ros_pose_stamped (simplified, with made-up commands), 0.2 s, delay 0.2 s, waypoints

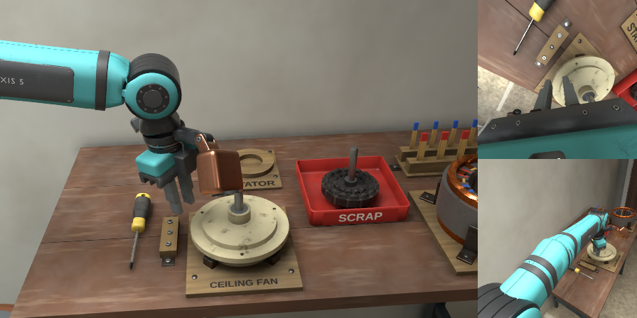R 529 228 118, 10 4 -99, 30 95 7, 21. Camera 841 -394 639, -26 80 -53, 95 30 -3
pose: {position: {x: 0.5293, y: 0.2278, z: 0.1177}, orientation: {x: 0.156, y: 0.986, z: 0.030, w: 0.048}}
gripper: {position: 0.0213}

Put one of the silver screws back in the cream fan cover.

pose: {position: {x: 0.4993, y: 0.2151, z: 0.0404}, orientation: {x: 0.320, y: 0.948, z: -0.002, w: 0.001}}
